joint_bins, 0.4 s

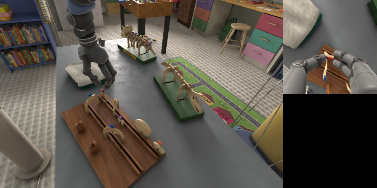R joints 102 16 -130 60 -68 31 -13, 961 -208 100, -9 -3 -100, -84 54 6, 20, tips 0 -22 176, 15 20 178, -15 20 178. Torso joints 665. Camera 913 324 500, -17 -72 -67, -98 21 2

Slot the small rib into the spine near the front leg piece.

126 127 128 126 128 127 130 31 128 129 128 128 127 128 128 127 129 128
